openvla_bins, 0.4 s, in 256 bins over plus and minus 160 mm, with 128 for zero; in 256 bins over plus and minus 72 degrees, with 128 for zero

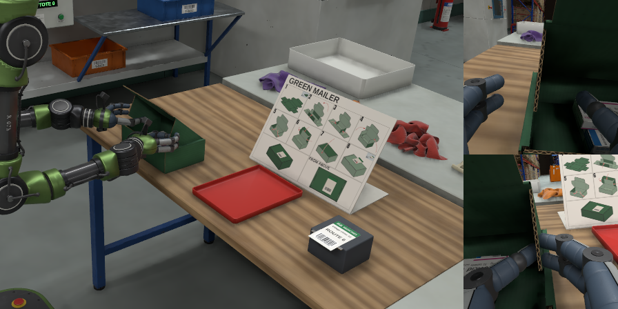R -177 -50 1924, 74 -16 66, 66 39 -64, 0, tips 0 -9 143, 12 5 144, -12 6 143. L -322 -131 2066, 73 -15 67, 66 39 -64, 78, tips 0 48 146, 12 -47 146, -12 -48 146. Base. Camera 1748, 7 -88 -46

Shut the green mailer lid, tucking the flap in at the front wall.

128 128 128 128 128 128 0 128 128 128 128 128 128 128 129 128 119 123 117 128 128 128 163 128 128 128 128 128 128 128 129 129 128 128 128
